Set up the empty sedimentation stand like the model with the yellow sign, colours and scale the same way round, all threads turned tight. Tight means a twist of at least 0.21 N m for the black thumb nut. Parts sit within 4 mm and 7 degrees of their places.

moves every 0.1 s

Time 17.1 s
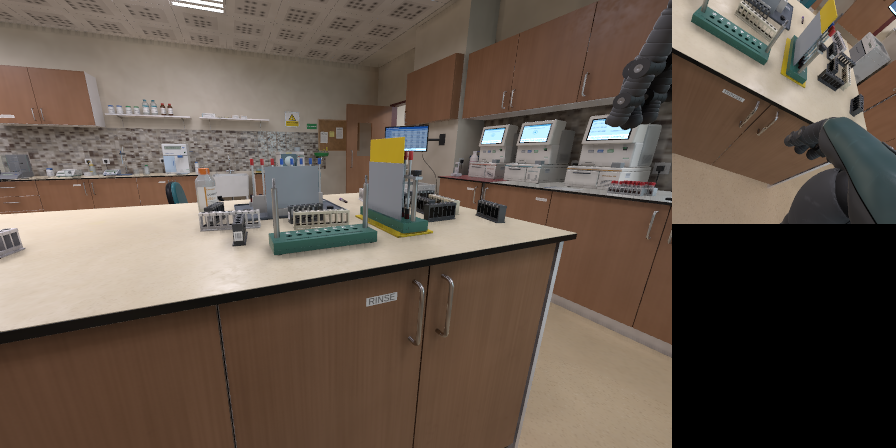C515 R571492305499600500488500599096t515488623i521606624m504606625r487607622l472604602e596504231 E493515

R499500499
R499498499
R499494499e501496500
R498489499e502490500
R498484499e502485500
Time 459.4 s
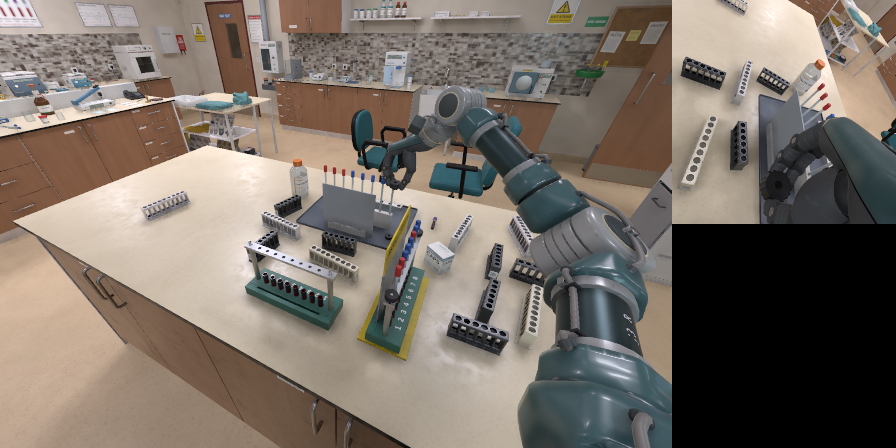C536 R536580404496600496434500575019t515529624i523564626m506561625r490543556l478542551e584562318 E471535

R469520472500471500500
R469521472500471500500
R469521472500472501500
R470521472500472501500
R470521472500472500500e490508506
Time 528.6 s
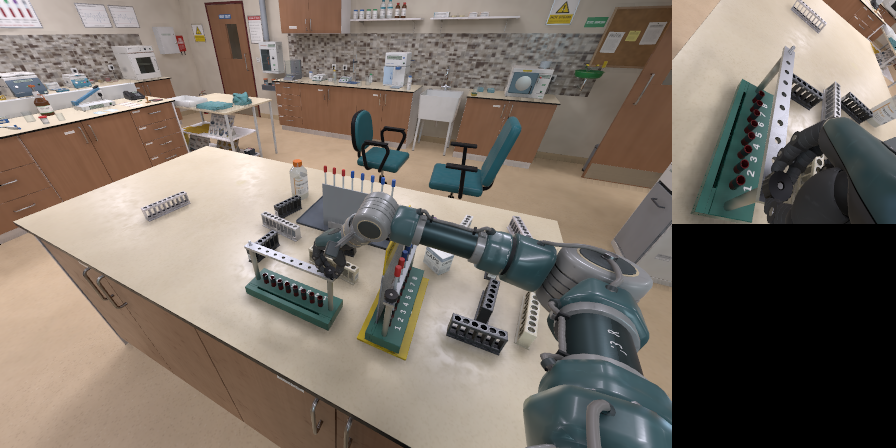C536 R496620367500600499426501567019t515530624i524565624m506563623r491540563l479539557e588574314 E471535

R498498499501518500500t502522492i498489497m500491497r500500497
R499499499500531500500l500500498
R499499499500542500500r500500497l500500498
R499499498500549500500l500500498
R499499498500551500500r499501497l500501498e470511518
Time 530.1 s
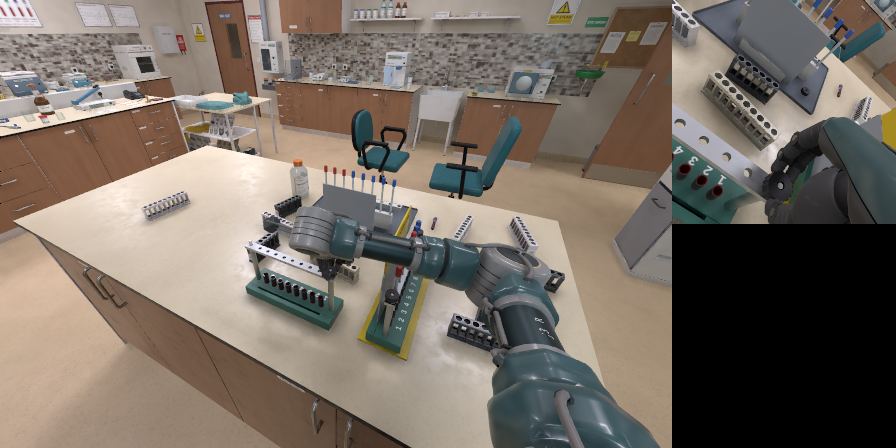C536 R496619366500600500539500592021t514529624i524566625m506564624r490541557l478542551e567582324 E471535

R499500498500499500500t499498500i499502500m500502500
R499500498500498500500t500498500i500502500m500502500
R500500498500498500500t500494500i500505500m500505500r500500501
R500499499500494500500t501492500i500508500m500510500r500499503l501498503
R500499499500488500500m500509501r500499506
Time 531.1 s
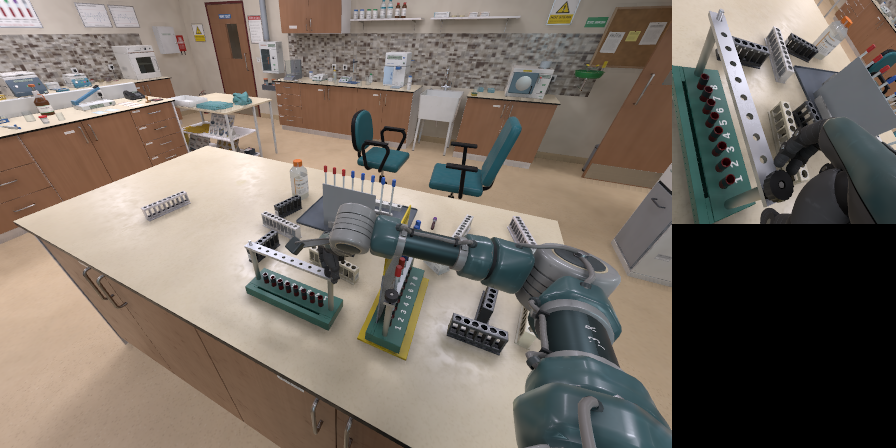C536 R496619366501600499462501592041t515519624i524575625m506575625r490540565l478539558e582576317 E471535

R499499500500454501500
R498499500501455501500
R498499500501457502500
R498498500500470502500
R499498500
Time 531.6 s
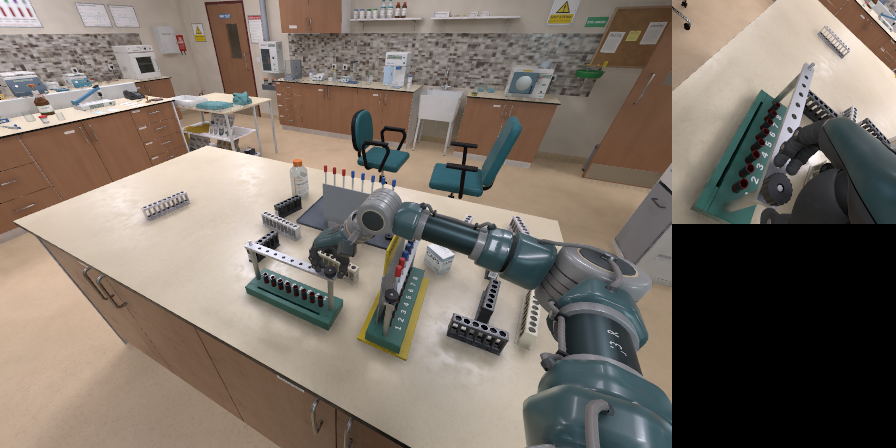C536 R495619367500600500412500548041t515519624i524575625m506575625r490540566l478539559e588574313 E471535

hold
R500499498500500500500
hold
Rm500499500
Rt500506500i500494500m500493500
R499500498500501500500t500511500i500489500m500488500
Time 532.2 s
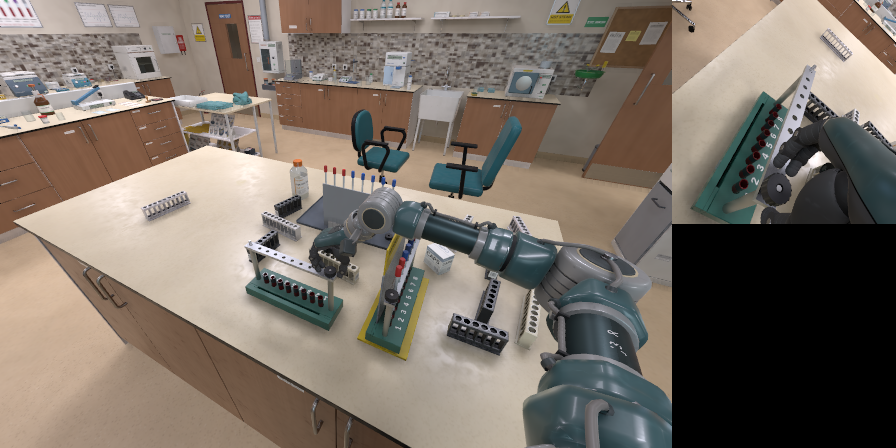C536 R495619367500600500412500548035t515522624i524572625m506572625r490540566l478539559e588574314 E471535

R499500498500502500500i500489500m500488500
Rt500509500i500491500m500495500
R499499498500501500500t501496500i500496500m500496500
R498500498500501500500t501501500i499500500m500499500
R498500498500501500500t502512497i498496498m500494498r500501499l501500499e501496500
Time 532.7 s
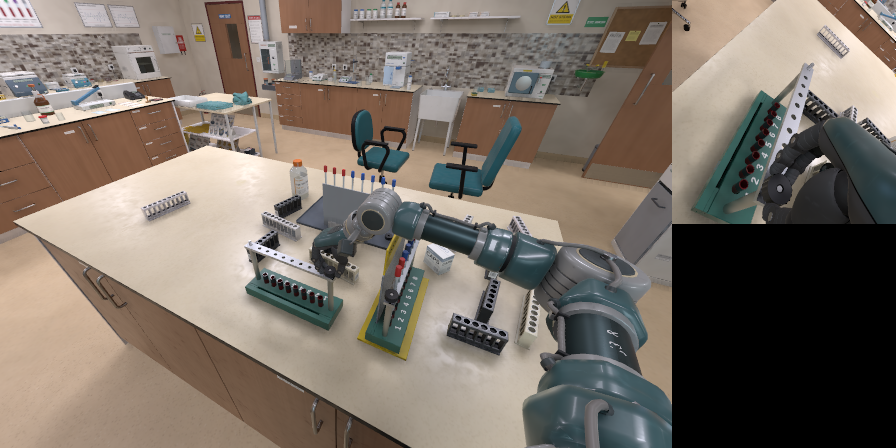C536 R495619367500600499413500550023t514525624i524563625m506562625r490540566l478539559e588574314 E471535

R500500498501502499500t503524493i498491497m500491496r500500497l501500497
R500499498501508500500t503526491i499489496m500489495
R499499498500516500500t503524492r500500497
R499499498500527500500t503524492i498488496m499487495r500500497l501501498
R499499498500537500500t504524492l501501498
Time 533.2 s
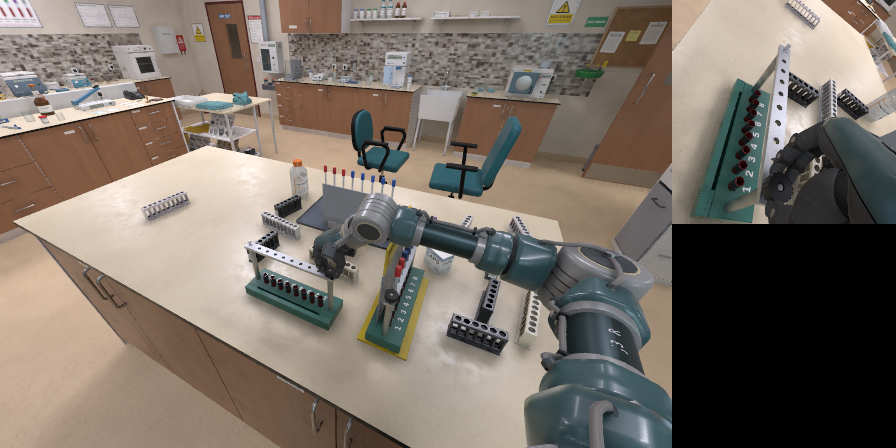C536 R495619367500600500432500573019t513528624i524562625m506561625r490540561l479540556e588573313 E471535

R499499498500543500500r500500497l500501498
R500499498500545500500
R500500498500545499500t506524492r500501497l500500498
R500500497500544499500
R500500497500544499500t509524492m499486494l500501498e466510518
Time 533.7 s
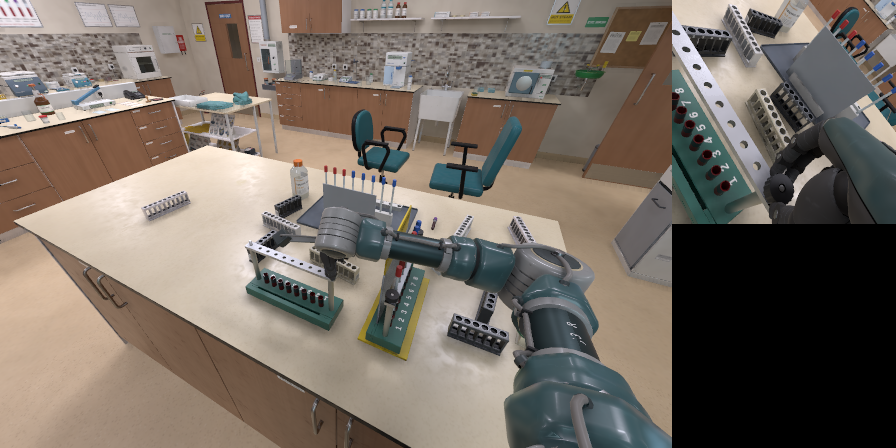C536 R496619367499600500505500600019t509528624i524561624m506563626r491541558l479540553e578578320 E471535

R501500497499544499500t511524492m499485493r499501498l500501498
R500499498500491500500
hold
Rt511525491i499494498r500502499l500501499
Rt504523492i498489497
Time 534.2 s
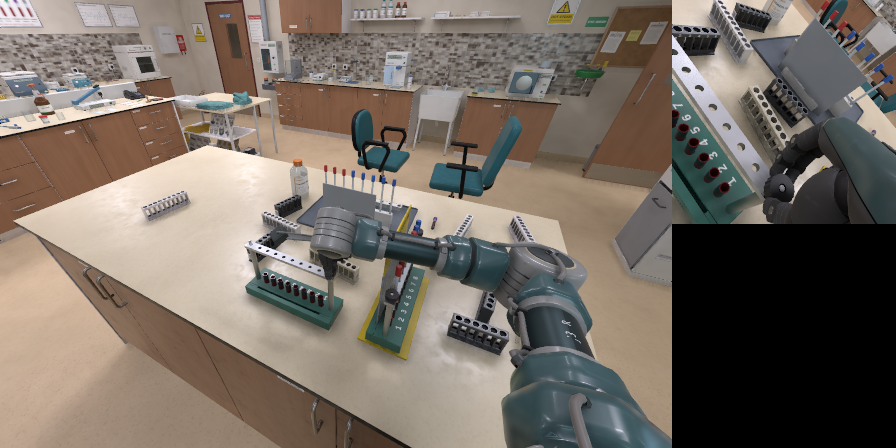C536 R495619367499600500505500600018t516529624i524561625m506563626r490542556l478542551e576578321 E471535

hold
Rt502516495i499493497m500489495
R501499498500499500500t501505499i500498499m500497499r500499500
R500499498t501500500i500501500m500501500
R500499498500499500500t500499500i500502500m500501500
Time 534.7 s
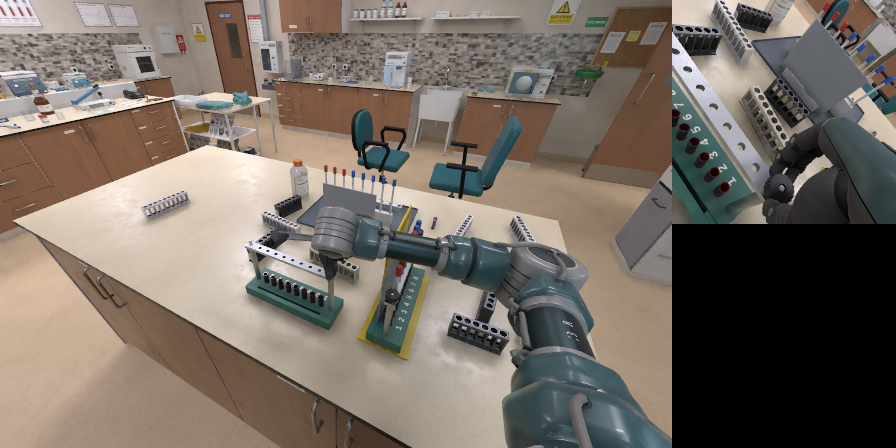C536 R496619367499600500504500600021t516527624i524562625m506564626r490542556l478542551e577578320 E471535

Rt500498500i499502500m500502500
R499499498500499500500t500498500i499502500m500502500
R499499499500497500500t500494500i500507500m500507500r500499502l500499501
R499499499500493500500t500492500i500512500m500510499r500499506l501497503
R500500498500485499500t499494500i500510500m500508499r500499505l500498504
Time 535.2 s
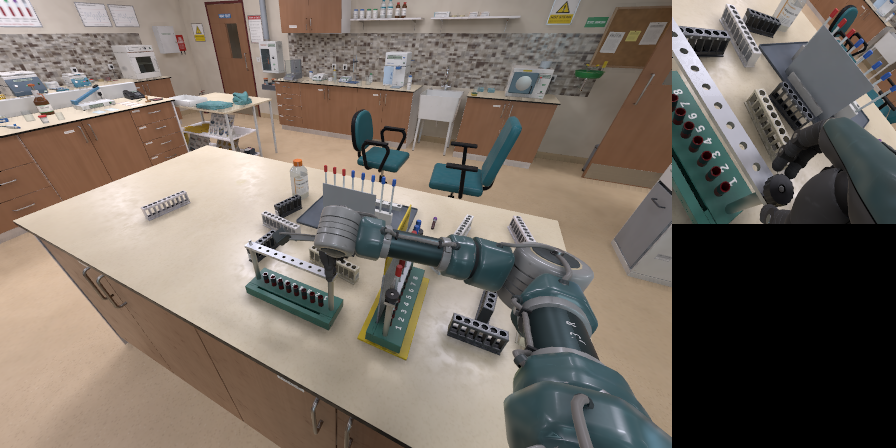C536 R495619367499600500496500600037t516521624i524572625m506573626r490541559l478540552e577578320 E471535

R501500497500469499500i500505500l501498506
R501499497500456499500r500500502
R501498498500452500500r500500502l501500504e524486485
R500498500500454501500l500500502
R499498501501469501500r500500502l500500502
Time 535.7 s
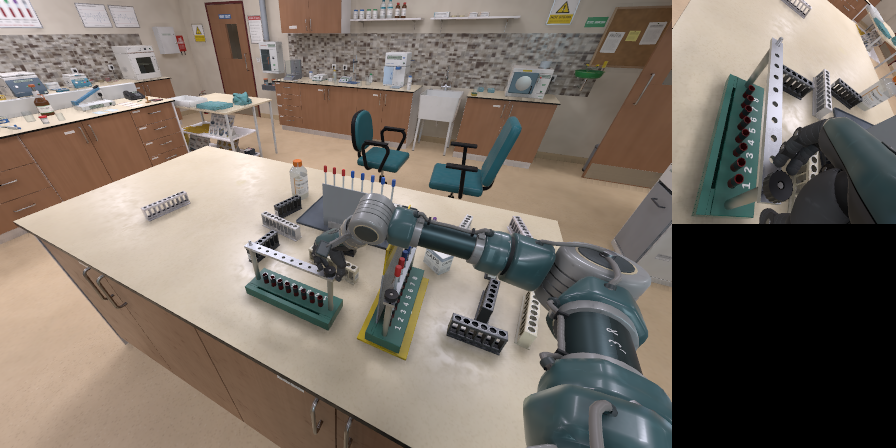C536 R496619367501600500428501570041t515519624i524575625m506575625r490541563l479539558e587573314 E471535

R498499500r500500502
hold
Rr500500502
Rt500501500m500499500r500499502
Rt500505500i500496500m500495500
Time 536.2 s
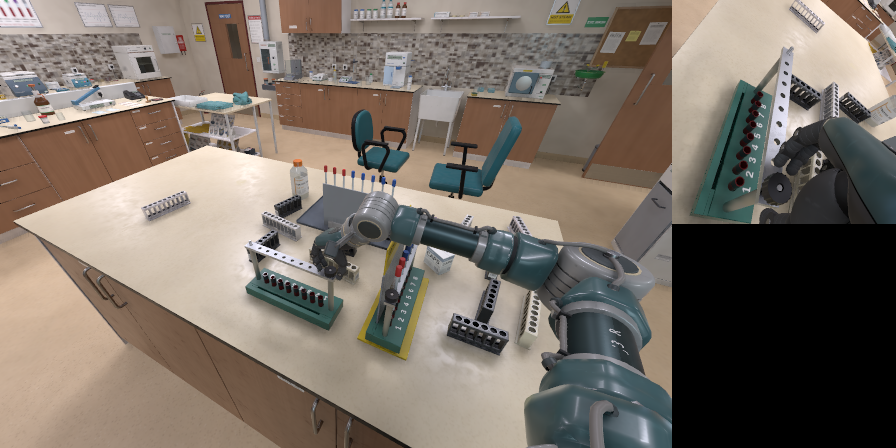C536 R496619367500600500425500566040t515519624i524575625m506575625r490540566l479539559e588573314 E471535

hold
R499500499500501500500t500504500i500496500m500495500
Rt500504500i500496500m500495500
R499499498500502500500i500496500m501495500
Rt500504500i500496500m501495500
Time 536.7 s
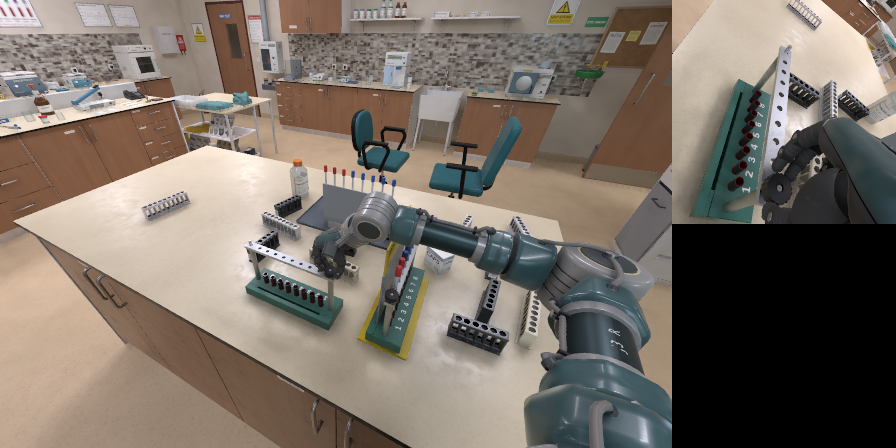C536 R496619367500600500427500568027t515525624i524568625m506566625r490540566l479539559e588573314 E471535

R500499498500501500500t500499500i500496500m500495500
R500499498500501500500i500496500m500495500
R499499498500502500500i500496500m500495500
Ri500496500m500501500
R500500498500507500500i500496500m500501499
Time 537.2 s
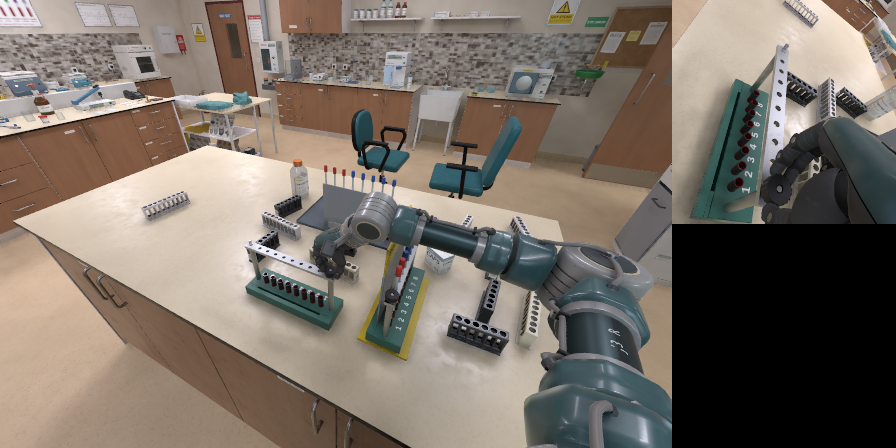C536 R496619367500600500429500570024t515524624i524563625m507563626r490540566l479539559e588573313 E471535

R500500498500513500500i500496500e498497502
R499499498501517500500t501510498i499497499m500494498r500500499
R499499499501518499500t502521495i498492497m499488497r500500497l500500498
R500500498500518499500t502526492i497489496m499486495l501500497
R500500498500517500500t502519495i498492497m499488496r500500497
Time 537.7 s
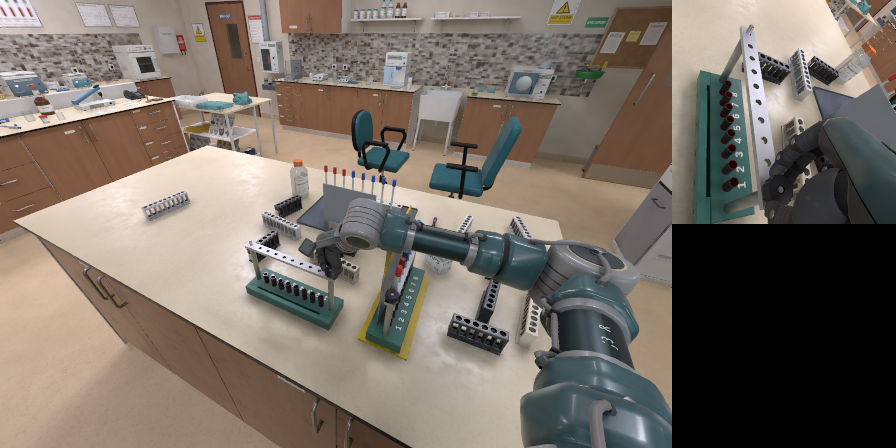C536 R496619367500600500454500589019t513528624i524560625m506563626r490540564l479539557e586573316 E471535

R500500499500511500500t504521493i498491496m499487494r500500497l501501497
R501499499500505500500t506524492i498490496m499485493r500500497
Rt507527490i498489496m499484493r500500497l500500498
Rt508527490r500500497l500500498
Rl500500498
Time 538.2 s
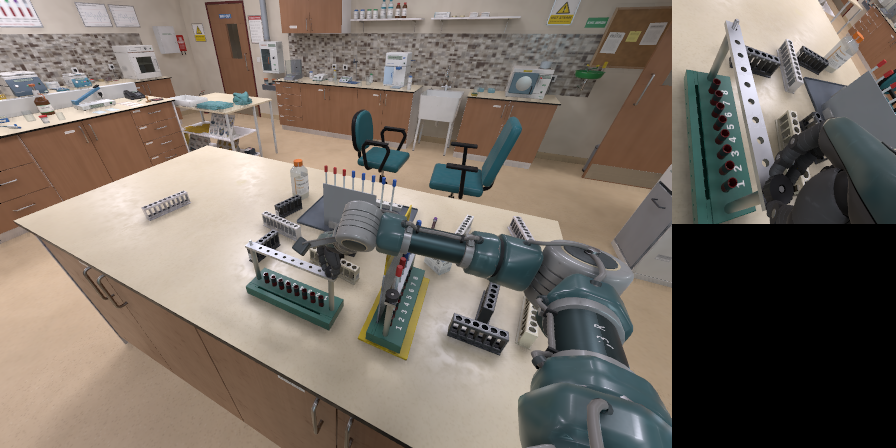C536 R496619367500600500460500592018t512529624i524561625m505562625r491540559l479540554e585574316 E471535

R500499499500501499500i497488496r500501497l500501498
R500500499500502499500
R500500500500505500500
R500500499500509500500i498487495r499501499l500501499
R500500499500510500500
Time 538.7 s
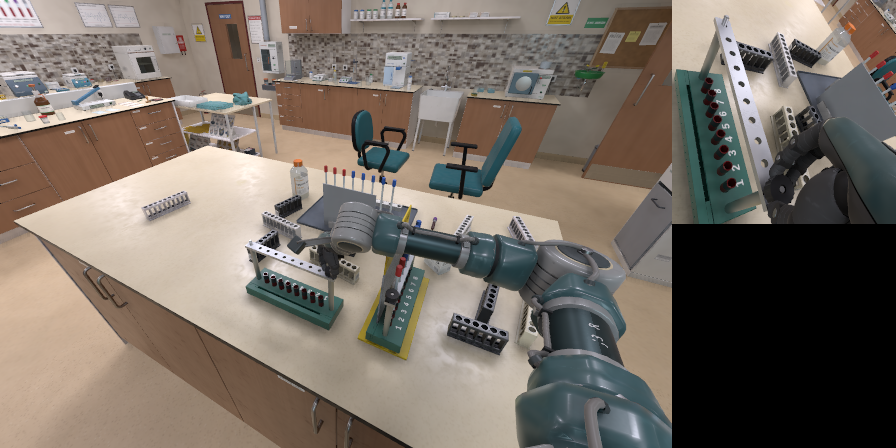C536 R495619367500600500468500595017t511529623i524560625m505562625r490541557l479541552e584574317 E471535

R501500499500510500500t510526490m501484492r499501499l500501499
R501499499500508499500
R500499499500504499500
Rt512526491r500502499
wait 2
R500500498500501500500t513527490
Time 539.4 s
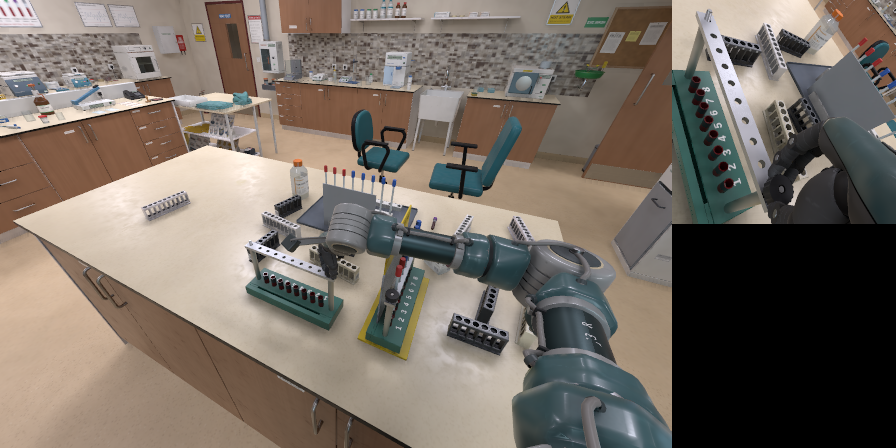C536 R495619367501600500476500597017t511528623i525559624m507562625r490543556l478542551e582575318 E471535

R500500498500503500500
R500499498500506500500
R500500499500509500500t515527490m498483492
R500500498500511500500
R500500498500511500500
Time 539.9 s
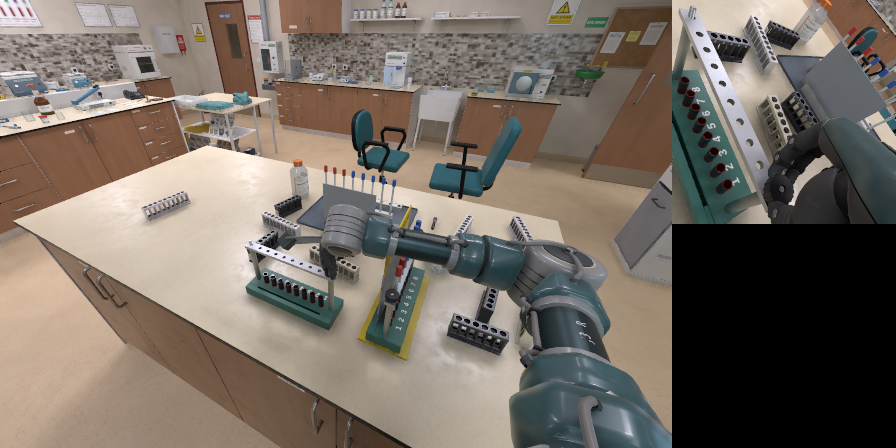C536 R495619367500600500486500599017t511528623i525559624m506562625r490543556l478542551e580576319 E471535

R500500499500508500500
Rt516527490
hold
hold
Rt511517495i497493497m500490495
R500500498500502499500t502503500i499499500m500498500
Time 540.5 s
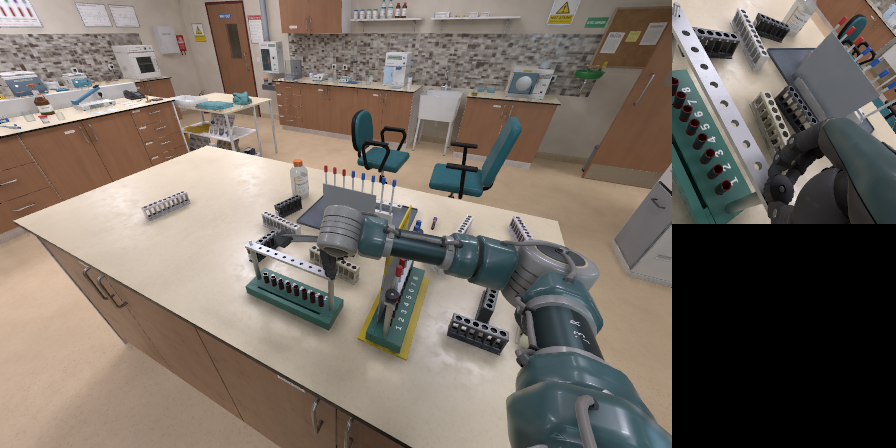C536 R496619367500600500492500600018t511528623i525560625m505562625r490543556l478542551e579577320 E471535

R500500498500503499500t500499500i500501500m500501500
Rt500498500i500501500m500501500
R499500498500502500500t501498500i500501500m500502500
R499499498t501498500i500502500m500503500
R499497498500501500500t502493500i500509500m500508500r500498502l500499502
